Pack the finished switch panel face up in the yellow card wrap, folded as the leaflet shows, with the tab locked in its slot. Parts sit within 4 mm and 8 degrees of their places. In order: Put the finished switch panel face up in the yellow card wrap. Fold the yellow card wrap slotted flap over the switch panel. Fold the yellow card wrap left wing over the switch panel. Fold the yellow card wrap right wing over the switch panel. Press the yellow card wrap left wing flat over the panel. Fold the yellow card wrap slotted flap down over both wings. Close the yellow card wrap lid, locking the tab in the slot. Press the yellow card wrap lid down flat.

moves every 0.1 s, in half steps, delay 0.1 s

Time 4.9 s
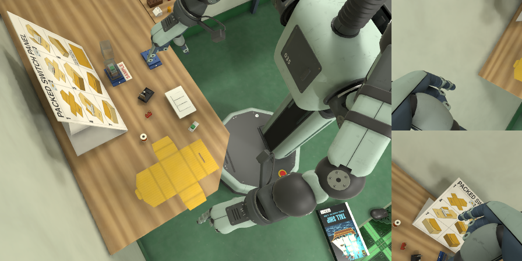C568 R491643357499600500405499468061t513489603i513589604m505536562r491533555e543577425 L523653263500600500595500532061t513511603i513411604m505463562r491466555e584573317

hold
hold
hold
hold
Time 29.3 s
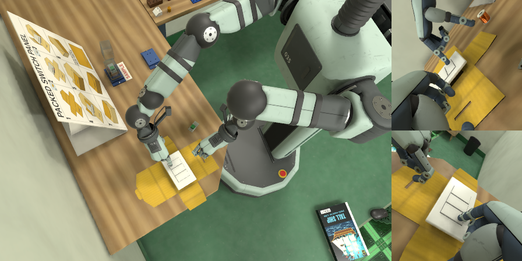C568 R487725318513597522538515409061t513489603i514588604m505537562r491534555e513646379 L520730322487599491584516552028t513489591i513432592m505463563r492466556e536631321

Ri499502499
L502500498
R506510502i498502499
R506512502
R506516502i498503499
hold
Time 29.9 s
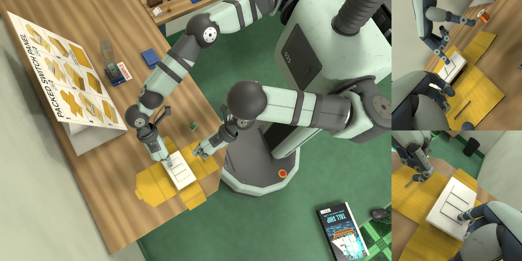C568 R487725318514597521538515409061t513489603i514588604m505537562r491534555e513647379 L520730322487599491584516552028t513489591i513432592m505463563r492466556e536631320

R506518502i497503499
L500506498
Ri497501499 L502518498
L504524496500498500500
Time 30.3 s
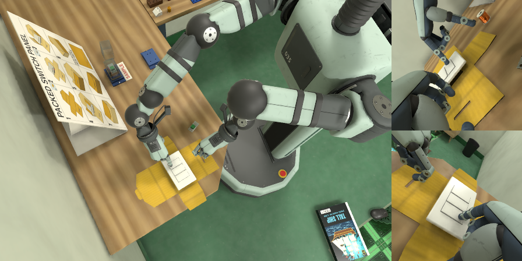C568 R487725319514597520538514409062t513489603i514590604m505537562r491534555e513647379 L520731323487599491584516552028t513489591i513432592m505463563r492466556e536633321

Ri497501499 L502520496
L496514494
L492506492
Ri497502499 L488502492
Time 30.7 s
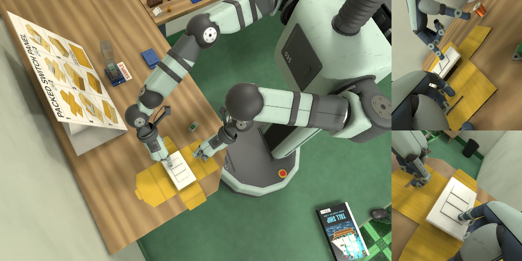C568 R487725318514597520539514409061t513489603i513589604m505537562r491534555e513647379 L520735322487599491583516553028t513489591i513432592m505463563r492466556e536636320

Ri497502499 L486502491
L490502492
Ri497501499 L492502492
R504518500 L494502494
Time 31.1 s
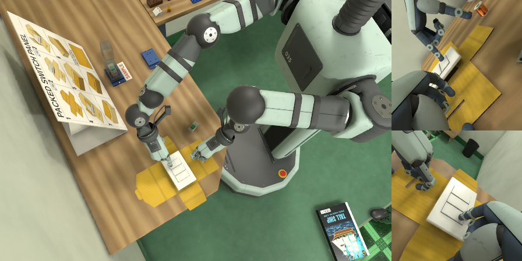C568 R487725319514597520539514409062t513489603i513590603m505537562r491534555e513647379 L518734321487599491583516553029t513490591i513432592m505463563r492466556e536635319

hold
Ri498498500 L496502496
R506520502
L494502496t500498499
